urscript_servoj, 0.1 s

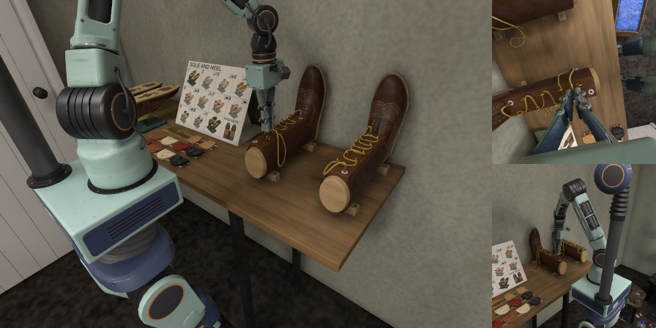R joints -31 26 -51 116 27 49 55, 442 -83 183, 1 0 -100, -100 0 -1, 6. Torso joints 438. Base. Camera -147 -558 534, 60 59 -54, 66 -75 -8
servoj([-0.5431, 0.4599, -0.8912, 2.0299, 0.4710, 0.8590, 0.9560])
rq_move(244)
set_torso([0.438])
set_base([0.000, 0.000, 0.0000])

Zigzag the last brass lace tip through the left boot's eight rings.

servoj([-0.5449, 0.4600, -0.8845, 2.0300, 0.4761, 0.8632, 0.9605])
rq_move(255)
set_base([0.000, 0.000, 0.0001])
